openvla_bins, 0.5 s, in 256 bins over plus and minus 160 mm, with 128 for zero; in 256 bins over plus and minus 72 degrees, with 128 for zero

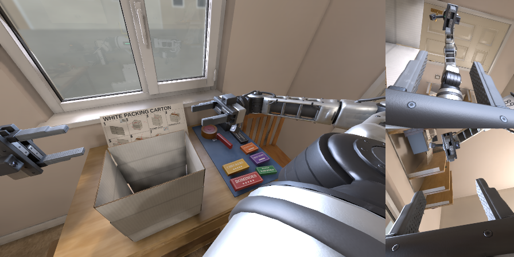R 23 -42 388, -93 22 -28, 36 57 -74, 70. L -284 31 296, 94 -22 28, 0 -79 -62, 60. Base. Head -42 38. Camera 602, 0 -79 -62

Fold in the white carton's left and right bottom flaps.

123 142 131 160 117 98 65 128 137 140 116 108 153 58 128 128 128 128 128
